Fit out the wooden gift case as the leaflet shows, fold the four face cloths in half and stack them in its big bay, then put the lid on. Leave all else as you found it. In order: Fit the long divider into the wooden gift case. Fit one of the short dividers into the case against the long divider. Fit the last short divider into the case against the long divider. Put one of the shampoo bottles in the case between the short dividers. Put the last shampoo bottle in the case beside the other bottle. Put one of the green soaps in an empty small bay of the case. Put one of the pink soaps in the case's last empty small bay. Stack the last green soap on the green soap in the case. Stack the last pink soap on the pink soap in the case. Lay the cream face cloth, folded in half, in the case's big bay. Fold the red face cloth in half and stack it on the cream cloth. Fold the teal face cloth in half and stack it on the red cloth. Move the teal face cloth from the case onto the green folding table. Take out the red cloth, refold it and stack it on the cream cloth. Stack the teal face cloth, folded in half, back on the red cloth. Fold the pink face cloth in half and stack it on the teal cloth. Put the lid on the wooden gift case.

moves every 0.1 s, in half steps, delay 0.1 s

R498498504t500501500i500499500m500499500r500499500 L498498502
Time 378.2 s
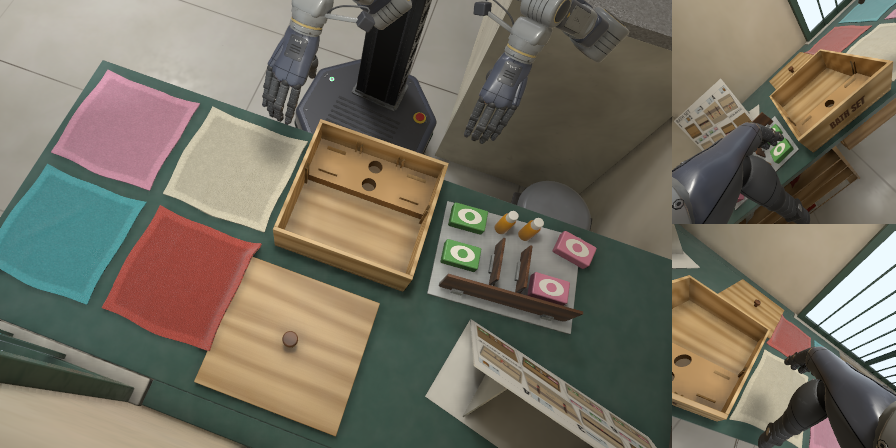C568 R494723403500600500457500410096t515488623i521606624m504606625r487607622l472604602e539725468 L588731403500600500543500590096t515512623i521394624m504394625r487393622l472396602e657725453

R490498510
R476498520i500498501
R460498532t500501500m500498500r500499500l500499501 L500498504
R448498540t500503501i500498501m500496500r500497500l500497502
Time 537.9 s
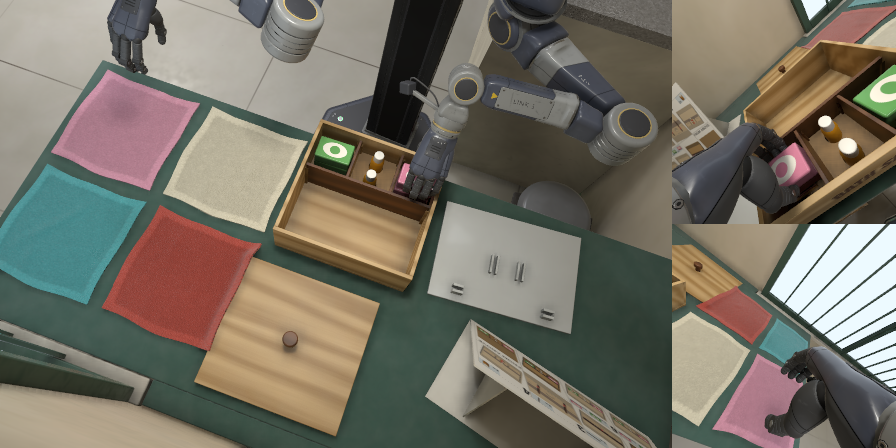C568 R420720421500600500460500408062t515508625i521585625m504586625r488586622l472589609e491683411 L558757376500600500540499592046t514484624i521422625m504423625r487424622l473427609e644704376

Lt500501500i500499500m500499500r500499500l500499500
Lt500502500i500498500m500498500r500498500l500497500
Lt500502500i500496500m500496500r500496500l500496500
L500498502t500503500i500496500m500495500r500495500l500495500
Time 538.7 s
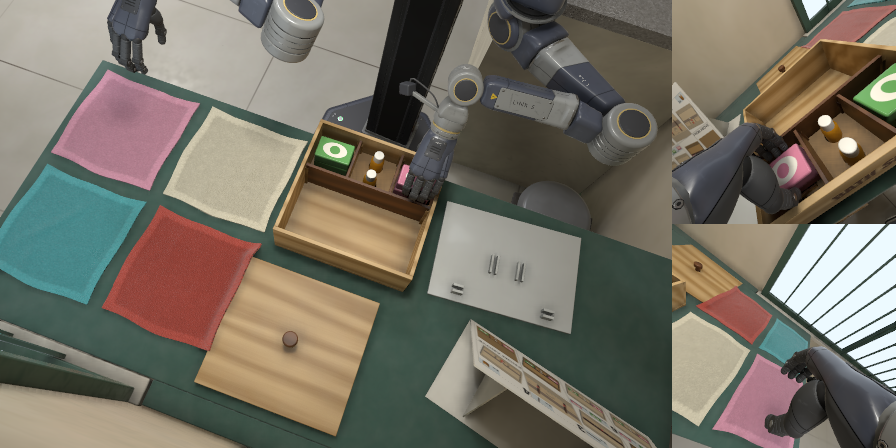C568 R420720421500600500460500408062t515508625i521585625m504586625r488586622l472589609e491683411 L558757376500600500540500592054t514488624i521417625m504419625r487417622l473416609e644705377

Lt501503500m500492500
Lm500492500
Lt501503500
hold
Lm500494501
L500498502t501503500l500499500
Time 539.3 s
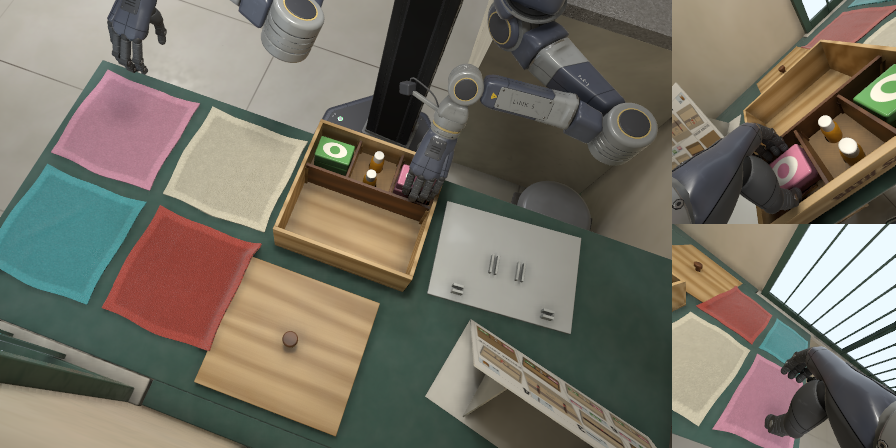C568 R420720421500600500460500408062t515508625i521585625m504586625r488586622l472589609e491683411 L558757376500600500540500592056t515488624i521418625m504416625r487417622l472416609e644704376

L500478502m499493501e498484498
Re500500500 L500454500t501503499e500470500
L496436500500504500500t500500499m500502500e500464502
L490430502500508500500t500496500i500502500r500502500l500503500e496466500
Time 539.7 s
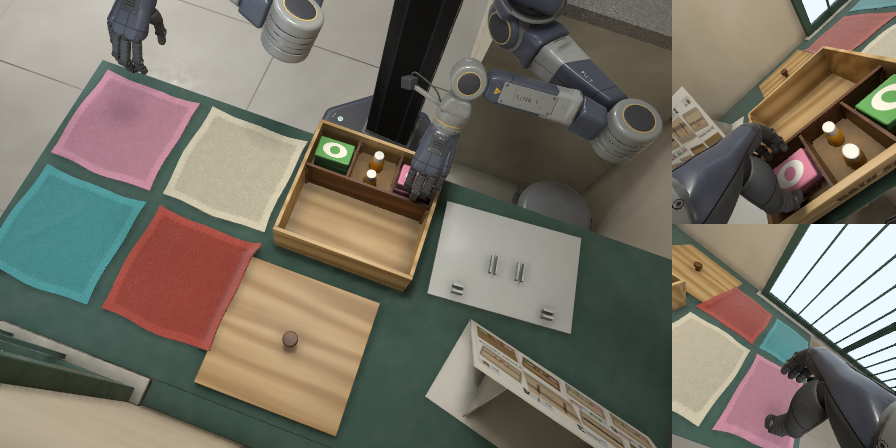C568 R420720421500600500460500408062t515508625i521585625m504586625r488586622l472589609e491684411 L557749376500600500541500591062t516491624i521418625m503410626r487417622l472415609e644699377

L480432502500516500500t499498501i500501500m501506500l500502500
L474438499500522500500t500490500i500505499m500501499r500502500l500503500
L474450499500522500500t500497500i500503500m500503500r500502500l500502500
L476460498500518500500t500497500m500505500
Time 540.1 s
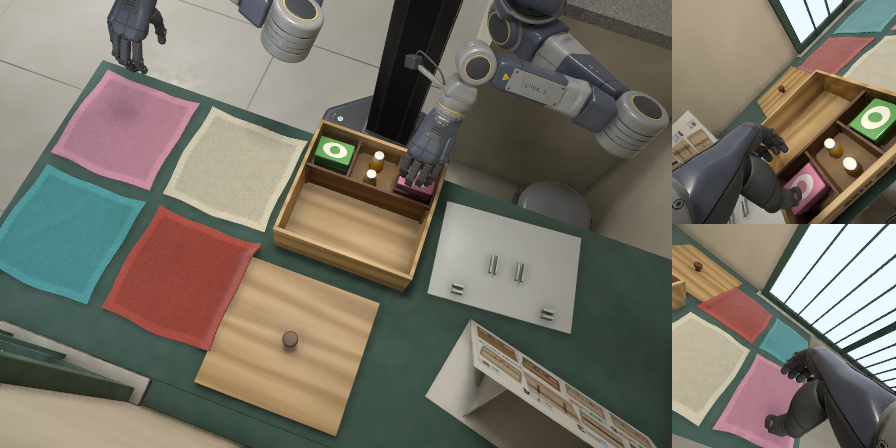C568 R420720421500600500460500408062t515508625i521585625m504586625r488586622l472589609e491683411 L552735375500600500553500585051t515484624i521422625m504414625r487420622l472418609e641694376

L486478500500512500500m500505500
L496492502m500505500
Lt500492499i500504499m500502499
Lt499500500i499500500m500503500
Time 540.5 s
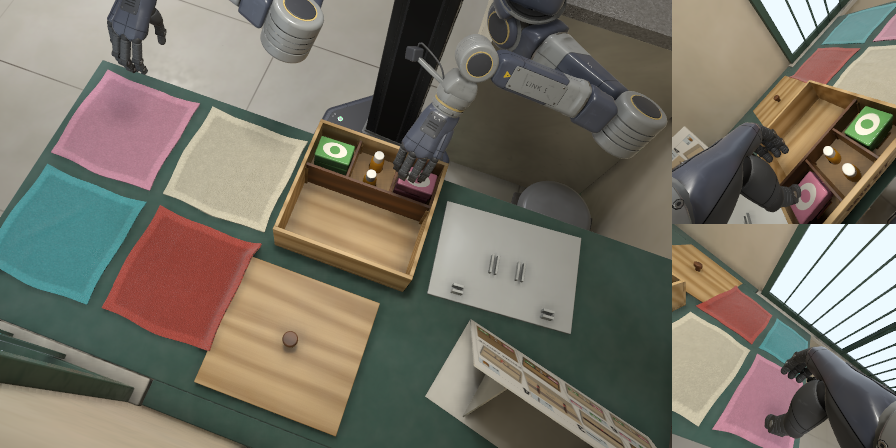C568 R420720421500600500460500408062t515508625i521585625m504586625r488586622l472589609e491683411 L550732375500600500558500582047t515483624i521423625m504420625r487421622l472419609e640694375

Lt500502500i500499500
Le498514496
Lt500502500e492528492
hold
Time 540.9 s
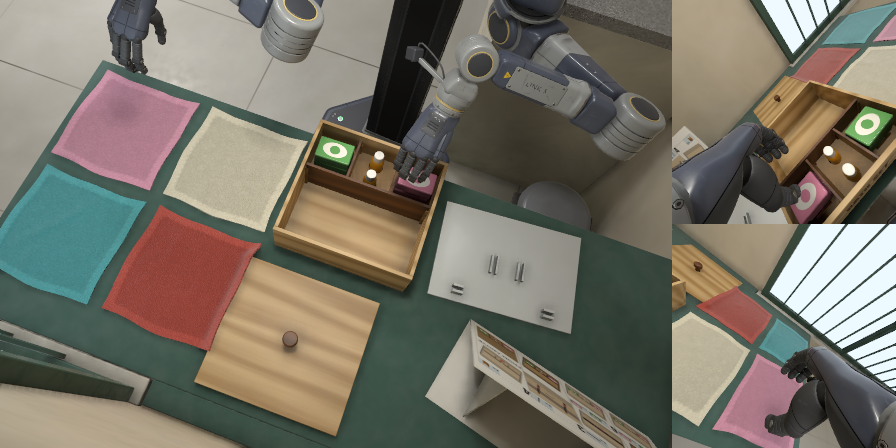C568 R420720421500600500460500408062t515508625i521585625m504586625r488586622l472589609e491683411 L550733375500600500558500582047t515485624i521422625m504422625r487421622l472419609e640697374

hold
hold
B502498501
B508489505
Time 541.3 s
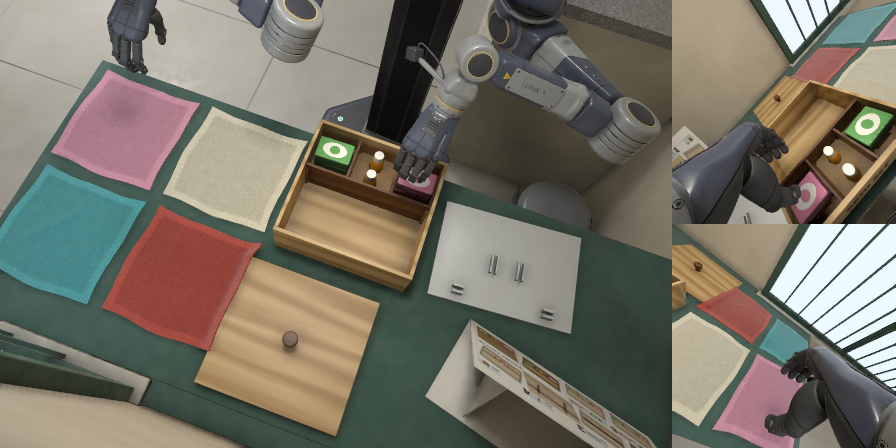C568 R420720421500600500460500408062t515508625i521585625m504586625r488586622l472589609e490683410 L550732375500600500558500582047t515485624i521422625m504422625r487421622l472419609e639697374

B517477511
B525466516
B530461519
B530460519
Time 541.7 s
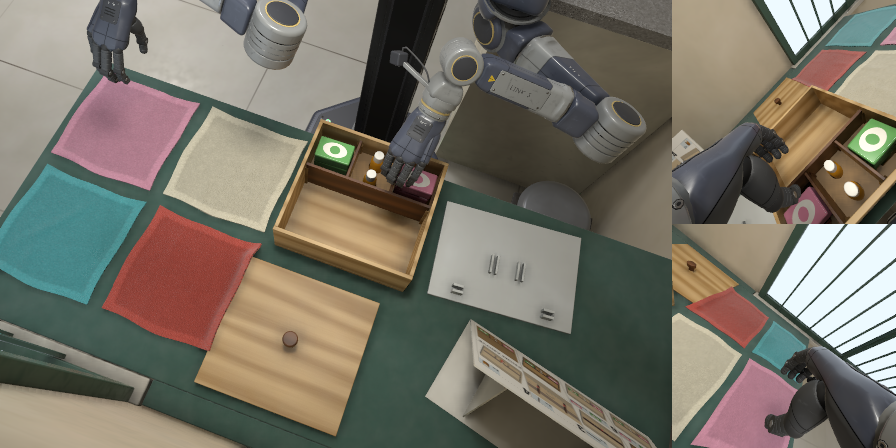C568 R406720411500600500464500407062t515508625i521585625m504586625r488586622l472589609e477683404 L539733371500600500554500584048t515485624i521422625m504422625r487421622l472419609e628697374

B526466516
B517477511
L512498505500500502500 B507491505
hold
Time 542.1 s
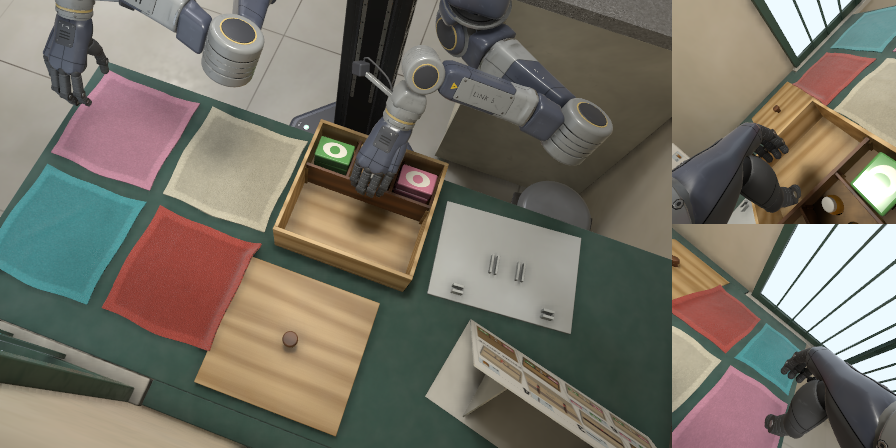C568 R395721402500600500468501405062t515508625i521585625m504586625r488586622l472589609e468683397 L529733366501600500551499586048t515485624i521422625m504422625r487421622l472419609e619697373

hold
hold
hold
hold
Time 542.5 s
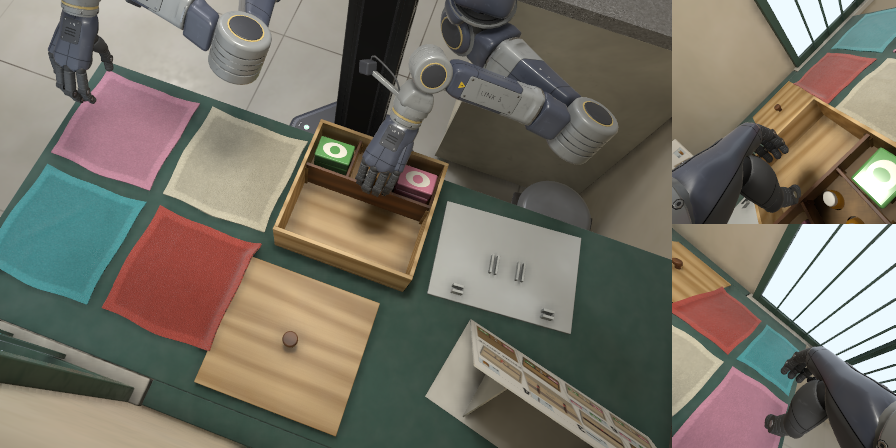C568 R397720403500600500468500405062t515508625i521585625m504586625r488586622l472589609e468683398 L531733367500600500551500586048t515485624i521422625m504422625r487421622l472419609e620698373

hold
hold
L504498504
hold
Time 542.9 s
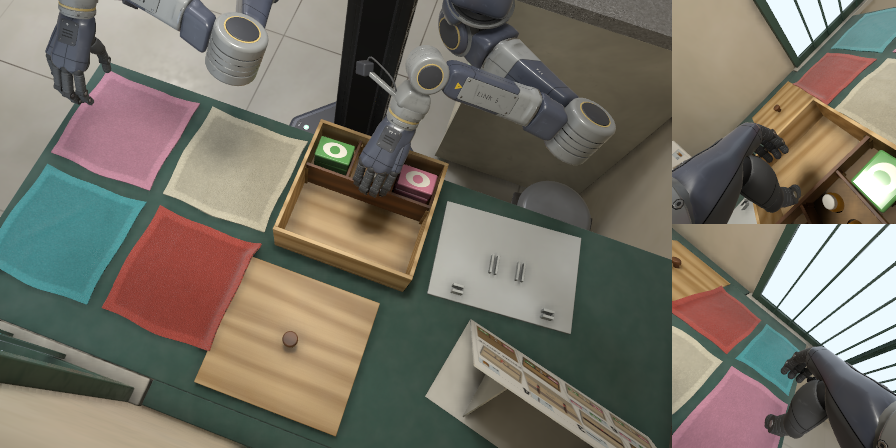C568 R397720403500600500468500405062t515508625i521585625m504586625r488586622l472589609e468683398 L530733367500600500551500586048t515485624i521422625m504422625r487421622l472419609e619697373

hold
R498498504500502500500
R495496508500506500500
R493490513498512500500e492510499
R488486521496520500500e490516497
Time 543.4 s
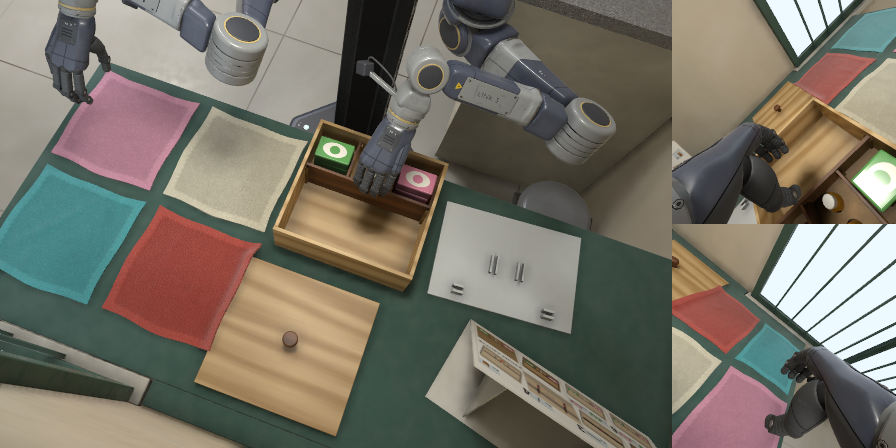C568 R396719403500600500465500406062t515508625i521585625m504586625r488586622l472589609e467684398 L530733367500600500551500586048t515485624i521422625m504422625r487421622l472419609e619698373

R481482526496526500500e484522496
R477476530496532502500e480524498
R477470532494536501500e478530498
R475462534490540503500e474532499
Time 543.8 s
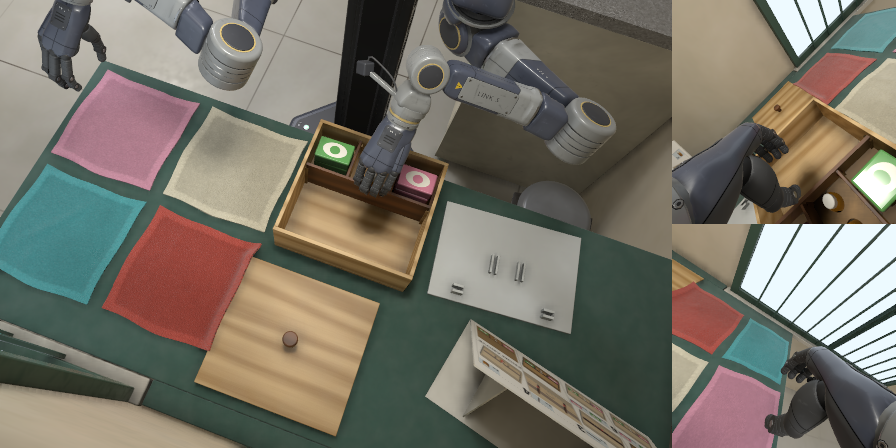C568 R391715409499600497446497416062t515508625i521585625m504586625r488586622l472589609e463689397 L530733367500600500551500586048t515485624i521422625m504422625r487421622l472419609e619697373

R473456533485544505500e472532501
R473450529483544508500e468542503
R474442523479542512500e459548508
R475436512477538514500e459550510
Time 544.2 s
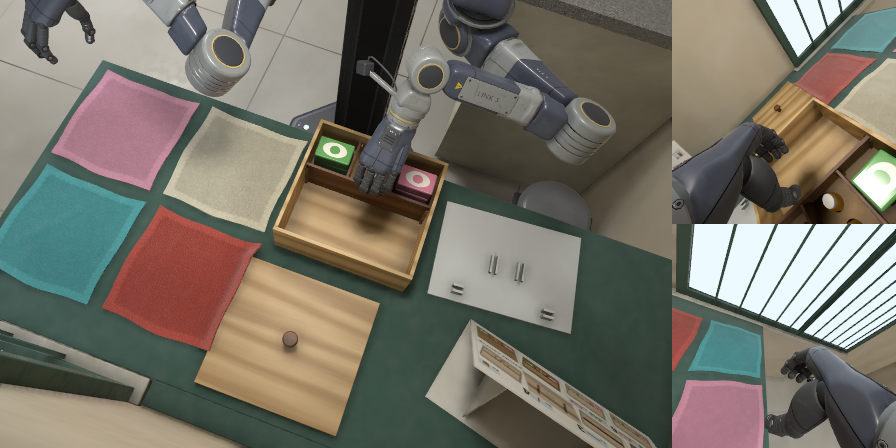C568 R385705414492599487422485439062t515508625i521585625m504586625r488586622l472589609e455697398 L530733367500600500551500586048t515485624i521422625m504422625r487421622l472419609e619698373

R478430496472532515500e456556514 Le498500500
R484428478470524519500e452562521
R494432461470512519500e451568525
R506440444472502517500e453566531
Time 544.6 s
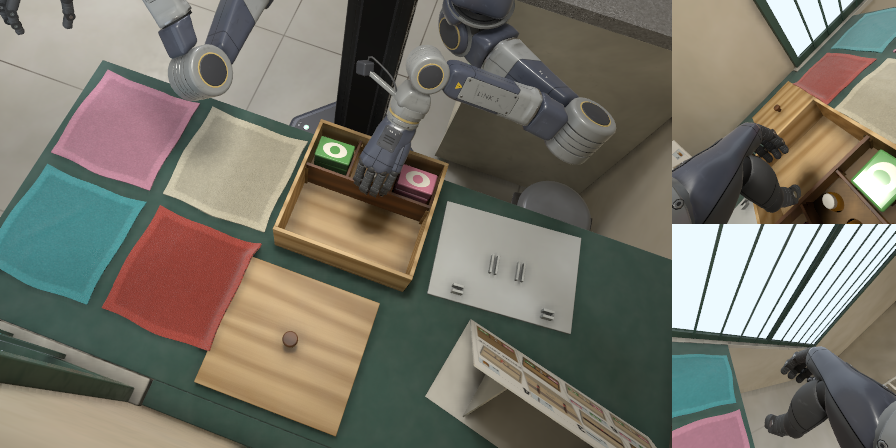C568 R380689411475592471415465462062t515508625i521585625m504586625r488586622l472589609e445710402 L530733367500600500551500586048t515485624i521422625m504422625r487421622l472419609e619697373

R517452431477492514500e454566536
R527464426481484510500e451560543
R537474427485480511500e451556549
R545482434489476513500e448548559
